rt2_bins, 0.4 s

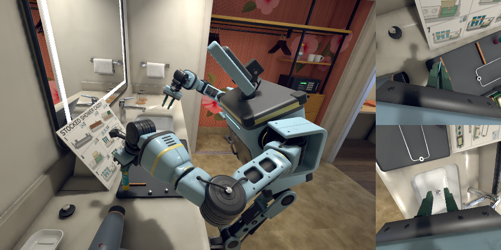R 460 -361 209, 41 0 -91, 91 -5 41, 28. L 630 146 124, 33 -26 -91, -62 -79 0, 6. Base. Camera 509 704 567, -17 -90 -41, -99 15 8

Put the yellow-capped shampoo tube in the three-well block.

0 128 128 128 128 128 128 191 100 125 164 132 152 194 254 128 128 128
